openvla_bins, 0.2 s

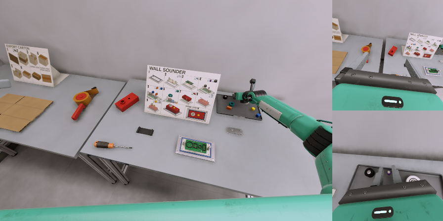R 496 -109 950, -5 -16 99, 100 -5 4, 24. L -471 -80 349, 21 -30 93, 97 21 -15, 110. Base. Head -2 49. Camera 684, 0 -66 -75

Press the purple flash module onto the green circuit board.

128 132 134 128 128 128 56 128 128 128 128 128 128 255 128 128 128 128 128
